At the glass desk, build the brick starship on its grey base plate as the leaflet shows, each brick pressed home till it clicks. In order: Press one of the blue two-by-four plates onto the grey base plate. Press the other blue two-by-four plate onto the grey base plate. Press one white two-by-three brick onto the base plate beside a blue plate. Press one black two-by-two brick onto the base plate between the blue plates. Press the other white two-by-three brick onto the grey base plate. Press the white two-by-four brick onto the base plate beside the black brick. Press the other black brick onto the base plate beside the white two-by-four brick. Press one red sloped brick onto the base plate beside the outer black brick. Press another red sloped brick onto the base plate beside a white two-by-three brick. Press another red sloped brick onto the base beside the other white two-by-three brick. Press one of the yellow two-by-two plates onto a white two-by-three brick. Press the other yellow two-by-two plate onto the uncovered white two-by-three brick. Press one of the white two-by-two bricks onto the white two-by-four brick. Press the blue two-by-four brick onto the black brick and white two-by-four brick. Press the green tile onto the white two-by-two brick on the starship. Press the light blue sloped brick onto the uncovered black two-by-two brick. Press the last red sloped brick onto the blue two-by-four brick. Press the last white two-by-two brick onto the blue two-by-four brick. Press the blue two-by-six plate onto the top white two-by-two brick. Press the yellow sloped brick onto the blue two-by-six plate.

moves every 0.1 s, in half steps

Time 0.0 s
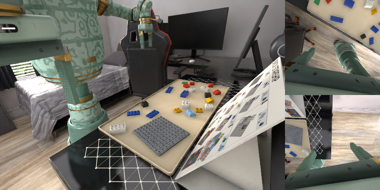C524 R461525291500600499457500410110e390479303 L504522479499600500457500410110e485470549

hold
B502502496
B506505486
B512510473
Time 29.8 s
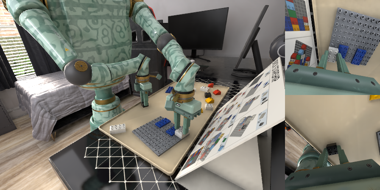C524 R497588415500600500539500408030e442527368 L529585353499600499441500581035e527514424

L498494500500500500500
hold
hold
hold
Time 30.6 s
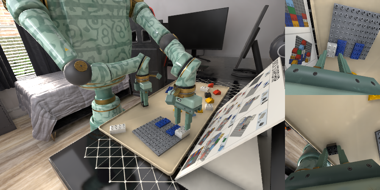C524 R496586415500600500539500408030e442527367 L531581357499600499446500584035e532515429

R509460483500498500500 L543484573500530500500
R518464467500494500500 L549490585502536500500
R531472446500492500500 L554492589502538500500
R540480429500490500500 L556494591502540502500
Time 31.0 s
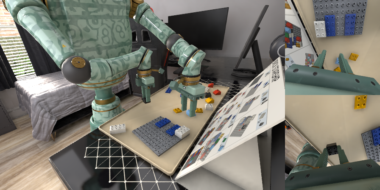C524 R500579408501600500542500409030e444523362 L541578375500600499469501595041e543516447

R545490415500488500500 L556496593500540502500
R550496407498488500500 L554500593500538500500
R552502407498486500500 L554500593502538500500
R550506407500486500500 L554500591502538500500
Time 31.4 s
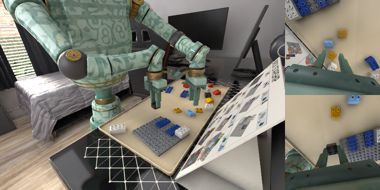C524 R511577388500600499551500414030e447517356 L554577394499600499498501600041e550513467

R548510411500488498500 L554502591502538500500
R545514419500488498500 L554502591500538500500
R536516436500490498500 L556502591500538500500
R525518454498494498500 L554502593502538500500
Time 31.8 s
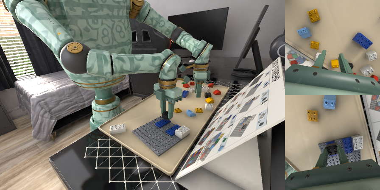C524 R521580371500600501558501419030e451513356 L566578414499600499527501596041e554507484

R514514475498496498500 L554502593502538500500
R505508490 L554502591500540500500
L554502591500540500500
L554504591500538500500
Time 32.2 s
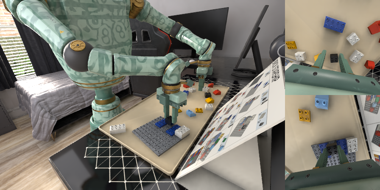C524 R523582367500600500560500420030e452512357 L578579434500600500554501584041e554499498

R500500500 L552502587500536500500
L547502579500534500500
L536502564500528498500
L525500547502520498500
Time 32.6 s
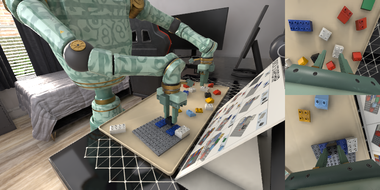C524 R523582367500600500560499420030e453512357 L588579451500600499572501569041e553493506

L514500525502512500500
R498500500 L507500512
hold
hold
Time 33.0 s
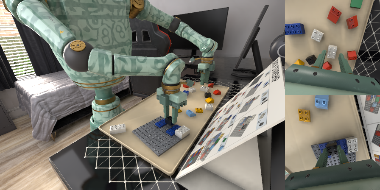C524 R523582367500600500560499420030e452512357 L590579454500600500576500565041e553492508

hold
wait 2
R500504500 L500510500500498500500
R502510500 L500520500500496500500
R502510500 L498524502500494500500
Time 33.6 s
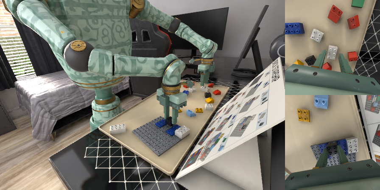C524 R523584367500600500560500420030e453512357 L590582454500600500575500566041e553494507

R500506500 L498522502500492500500
R500504500 L498516500
L498510500
R498500500 L500504500
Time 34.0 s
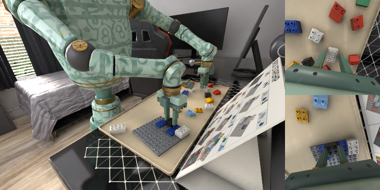C524 R523585367500600500560500420030e453512358 L590586454500600500573500569041e552496506

R496500502 L500500500500498500460
R498502502
R500504500
R502504500
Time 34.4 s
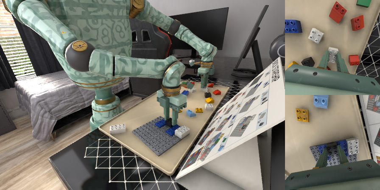C524 R523585367500600500560500420030e453513358 L590586454500600500572500569024e552496505

R504504502
R502504502
R498502498
hold
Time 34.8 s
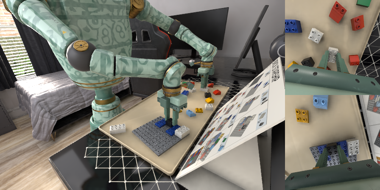C524 R523585367500600500560500420030e453512359 L590586454500600500572500569024e552496505

hold
R498510498
R498518500
R498522500
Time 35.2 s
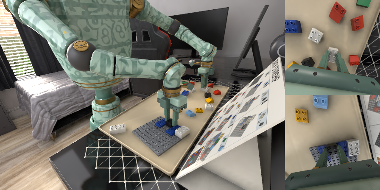C524 R523586367500600500560500420030e454512359 L590585455500600500572500569024e552496505

R498526500
R498528500
hold
hold
